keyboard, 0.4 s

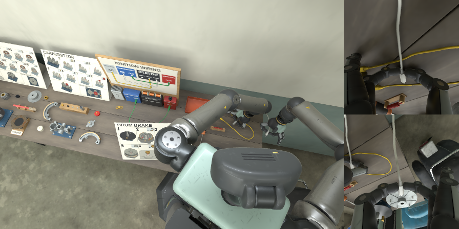R 568 1085 327, -5 99 -15, 83 -5 -55, 6, tips 0 -14 128, 23 89 140, 0 9 130, -23 78 145. L 432 1207 443, -17 99 2, 48 10 -87, 6, tips 0 14 128, 23 -90 139, 0 -9 130, -23 -86 141. Base. Camera 1208, 0 93 38, 100 0 0

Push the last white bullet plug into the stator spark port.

R> a1 f1 w1 x6 L> r7 w1 z21 thumb 0 7 3 index 0 -7 -6 middle 0 -7 1 ring 0 -8 -7
